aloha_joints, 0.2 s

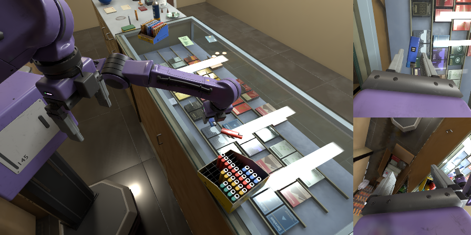R joints 139 8 83 67 83 138 -169, 423 14 301, 0 0 -100, 0 100 0, 94. L joints 112 -4 -21 37 36 -105 -30, 637 343 18, -20 30 -93, 83 55 0, 44. Torso joints 756. Camera 713 -196 610, -26 63 -74, 94 33 -5
[1.963, -0.071, -0.373, 0.650, 0.623, -1.832, -0.530, 0.47, 2.418, 0.135, 1.443, 1.169, 1.448, 2.405, -2.948, 1.00, 0.756]

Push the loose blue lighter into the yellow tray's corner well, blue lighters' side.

[1.963, -0.071, -0.372, 0.649, 0.624, -1.834, -0.530, 0.47, 2.418, 0.136, 1.444, 1.170, 1.449, 2.405, -2.948, 1.00, 0.756]
